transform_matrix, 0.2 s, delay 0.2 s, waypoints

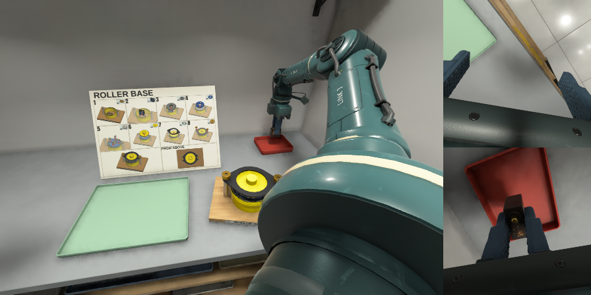R 357 -699 84, -1 0 -100, -73 68 1, 19. L 442 98 276, 0 0 -100, 0 100 0, 110. Base. Head -48 35. Camera 88 -66 448, 55 -61 -57, -74 -67 0
right matrix: -0.684 -0.729 -0.010 0.357 -0.729 0.684 0.002 -0.699 0.005 0.009 -1.000 0.084; gripper: 0.019
left matrix: -1.000 0.000 0.000 0.442 0.000 1.000 0.000 0.098 0.000 0.000 -1.000 0.276; gripper: 0.110
base: 0.000 0.000 0.000
head: -0.835 0.609

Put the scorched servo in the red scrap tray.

right matrix: -0.691 -0.723 -0.013 0.358 -0.723 0.691 0.000 -0.699 0.009 0.010 -1.000 0.071; gripper: 0.000
base: 0.000 -0.001 0.000
head: -0.832 0.610
